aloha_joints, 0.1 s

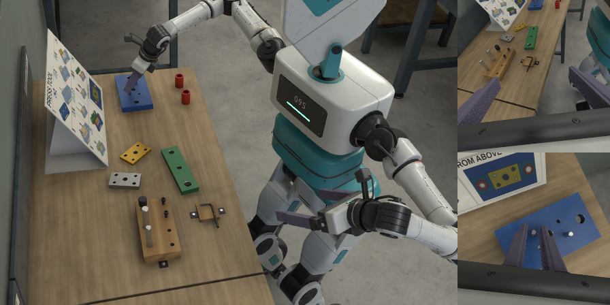R joints 56 104 -65 110 -110 68 66, 378 -619 59, 28 -35 -89, -78 -62 0, 22. L joints 30 77 3 105 -44 94 -53, 361 277 280, 9 -82 -57, -100 -5 -7, 128. Torso joints 326. Base. Camera 1033 856 1220, -45 -59 -68, -83 56 6
[0.532, 1.348, 0.061, 1.841, -0.760, 1.637, -0.927, 1.00, 0.984, 1.809, -1.128, 1.914, -1.917, 1.180, 1.147, 0.17, 0.326, 0.000, 0.000, 0.000]

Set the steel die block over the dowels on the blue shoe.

[0.533, 1.348, 0.059, 1.840, -0.761, 1.637, -0.928, 1.00, 1.001, 1.780, -1.061, 1.930, -1.908, 1.281, 1.152, 0.20, 0.326, 0.000, 0.000, 0.000]
